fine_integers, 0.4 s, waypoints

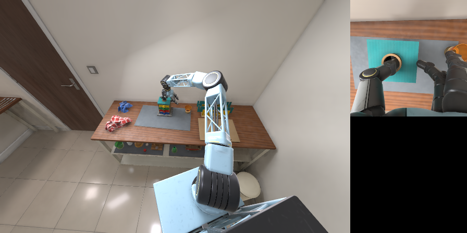R 950 -66 974, 26 -8 -96, -43 -90 -4, 39, tips 0 -32 175, 30 99 175, 0 31 177, -30 102 174. Camera 15 178 1780, 63 -22 -74, -32 -95 0
94977,-6629,97421,30117,-6958,4231,3932,0,-3206,17508,3034,9929,17486,0,3056,17738,-3034,10192,17400

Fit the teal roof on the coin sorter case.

94988,-6639,97317,30134,-6967,4228,2675,0,-3312,17508,3034,9909,17497,0,3067,17842,-3034,10392,17300
